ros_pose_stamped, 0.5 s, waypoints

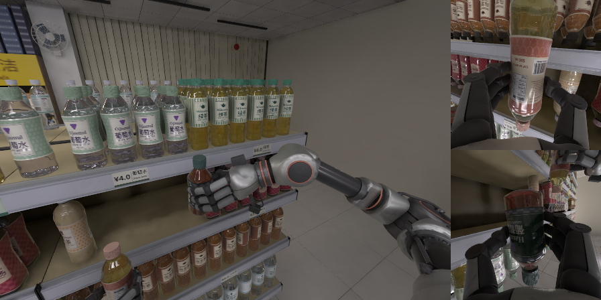R 506 -171 1399, 55 76 -34, -81 59 0, 52, tips 0 -34 144, 23 35 147, 0 36 146, -23 33 146. L 498 42 1201, 89 -36 -29, 36 93 -4, 49, tips 0 36 145, 23 -30 147, 0 -31 146, -23 -32 147. Base. Camera 134 -44 1649, 83 -44 -35, -47 -88 0
right_pose: {position: {x: 0.5060, y: -0.1706, z: 1.3993}, orientation: {x: -0.373, y: 0.728, z: 0.261, w: 0.512}}
right_gripper: {position: 0.0522}
right_thumb: {thumb_x: 0.0000, thumb_y: -0.0343, thumb_z: 0.1444}
right_index: {index_x: 0.0230, index_y: 0.0348, index_z: 0.1468}
right_middle: {middle_x: 0.0000, middle_y: 0.0356, middle_z: 0.1465}
right_ring: {ring_x: -0.0230, ring_y: 0.0326, ring_z: 0.1462}
left_pose: {position: {x: 0.4981, y: 0.0420, z: 1.2013}, orientation: {x: 0.136, y: 0.790, z: -0.126, w: 0.584}}
left_gripper: {position: 0.0490}
left_thumb: {thumb_x: 0.0000, thumb_y: 0.0359, thumb_z: 0.1446}
left_index: {index_x: 0.0230, index_y: -0.0304, index_z: 0.1465}
left_middle: {middle_x: 0.0000, middle_y: -0.0308, middle_z: 0.1465}
left_ring: {ring_x: -0.0230, ring_y: -0.0317, ring_z: 0.1466}
base: {forward: 0.0000, left: 0.0000, turn_left: 0.000}

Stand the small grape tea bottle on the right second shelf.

right_pose: {position: {x: 0.5069, y: -0.2219, z: 1.3236}, orientation: {x: -0.326, y: 0.752, z: 0.226, w: 0.526}}
right_gripper: {position: 0.0376}
right_thumb: {thumb_x: 0.0000, thumb_y: -0.0109, thumb_z: 0.1383}
right_index: {index_x: 0.0230, index_y: 0.0175, index_z: 0.1436}
right_middle: {middle_x: 0.0000, middle_y: 0.0224, middle_z: 0.1445}
right_ring: {ring_x: -0.0230, ring_y: 0.0243, ring_z: 0.1449}
left_pose: {position: {x: 0.5456, y: 0.0132, z: 1.2726}, orientation: {x: 0.064, y: 0.874, z: -0.083, w: 0.475}}
left_gripper: {position: 0.0342}
left_thumb: {thumb_x: 0.0000, thumb_y: 0.0118, thumb_z: 0.1380}
left_index: {index_x: 0.0230, index_y: -0.0173, index_z: 0.1437}
left_middle: {middle_x: 0.0000, middle_y: -0.0177, middle_z: 0.1437}
left_ring: {ring_x: -0.0230, ring_y: -0.0185, ring_z: 0.1435}
base: {forward: 0.0000, left: 0.0001, turn_left: 0.000}
